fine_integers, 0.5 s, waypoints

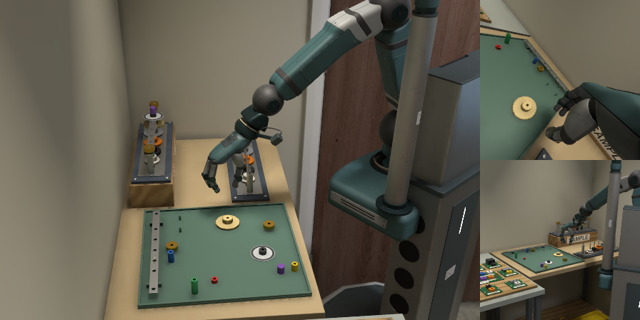R 245 458 882, 0 0 -100, 40 92 0, 34, tips 15 22 125, 24 71 125, 6 71 126. Base. Camera -689 1231 1641, 65 -57 -49, -66 -75 0
24465,45771,88160,6381,30736,-65,3360,1489,2237,12460,2354,7107,12535,636,7088,12570,0,0,0

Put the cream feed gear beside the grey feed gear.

19482,49322,84852,4737,31073,-5,3390,1499,2209,12462,2352,7113,12532,631,7163,12578,1,0,0
